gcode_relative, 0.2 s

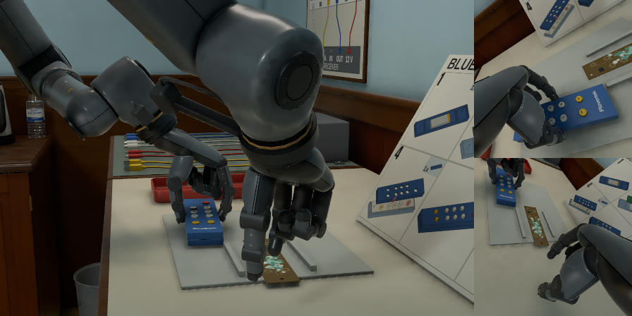R 422 -300 75, -10 11 -99, 74 68 0, 27, tips 17 16 124, 26 76 125, 6 43 75, -13 40 66. L 430 13 30, 0 -11 -99, -100 -6 0, 27, tips 11 -15 123, 26 -73 125, 6 -45 64, -14 -43 56. Camera 230 -805 275, 29 94 -19, 95 -30 0

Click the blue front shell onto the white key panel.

T1 G91 G1 X0.0 Y0.0 Z0.0 A0.0 B0.0 C0.0 S27.2
T2 G91 G1 X-0.2 Y0.0 Z3.3 A0.0 B0.0 C0.0 S12.2
